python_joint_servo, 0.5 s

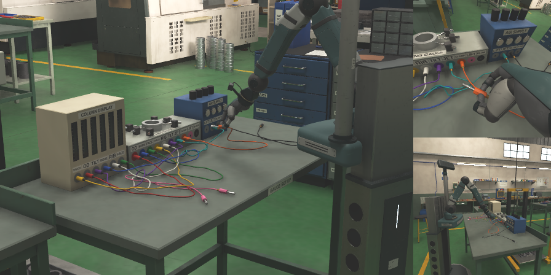R joints -26 23 128 -7 58, 496 253 97, -4 55 -83, 92 -31 -25, 1, tips 17 35 106, 19 56 108, 7 45 62. Torso joints 665. Base. Camera -1464 1603 767, 80 -52 -28, -55 -84 0
arm.servo_j([-0.452, 0.408, 2.235, -0.120, 1.020])
arm.gripper.move(0.001)
arm.move_thumb(0.017, 0.035, 0.106)
arm.move_index(0.019, 0.056, 0.108)
arm.move_middle(0.007, 0.045, 0.062)
torso.move(0.665)
base.move(0.000, 0.000, 0.000)

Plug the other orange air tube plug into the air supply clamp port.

arm.servo_j([-0.238, 0.510, 2.040, 0.060, 1.210])
arm.gripper.move(0.000)
arm.move_thumb(0.021, 0.056, 0.092)
arm.move_index(0.024, 0.033, 0.090)
arm.move_middle(0.007, 0.046, 0.062)
base.move(0.000, 0.000, -0.001)
